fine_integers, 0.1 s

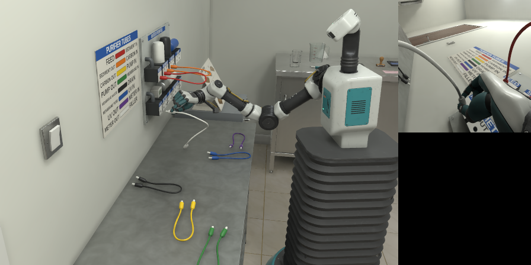R 712 -202 1033, 81 31 -50, 17 68 71, 2, tips 15 34 123, 16 58 124, 6 45 63, -10 42 56, -22 41 51. Base. Camera 678 1496 1668, -5 -92 -40, -100 5 0
71187,-20236,103253,6424,20972,7861,217,1469,3418,12299,1629,5798,12380,637,4473,6296,-973,4236,5614,-2172,4145,5078,0,0,0

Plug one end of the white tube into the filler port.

72044,-20114,103240,6370,21003,7837,0,2118,6817,10591,2271,2608,10573,632,4427,6342,-1071,4333,5614,-2109,4061,5145,-1,-2,3
